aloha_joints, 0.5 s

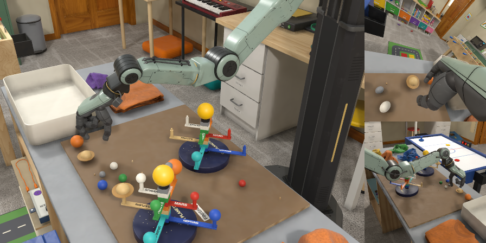R joints -21 46 60 -22 -77 37, 812 222 853, -1 0 -100, 96 -28 -1, 26, tips 19 25 148, 20 88 150, 8 52 90, -13 48 79. Torso joints 570. Base. Camera 691 1274 1543, -13 -84 -53, -99 16 0
[-0.371, 0.795, 1.051, -0.380, -1.335, 0.640, 0.22, 0.019, 0.025, 0.148, 0.020, 0.088, 0.150, 0.008, 0.052, 0.090, -0.013, 0.048, 0.079, 0.570, 0.000, 0.000, 0.000]

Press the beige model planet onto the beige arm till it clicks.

[-0.338, 0.864, 0.887, -0.387, -1.233, 0.664, 0.23, 0.019, 0.025, 0.148, 0.020, 0.088, 0.150, 0.008, 0.053, 0.089, -0.013, 0.049, 0.079, 0.570, 0.000, 0.000, 0.000]
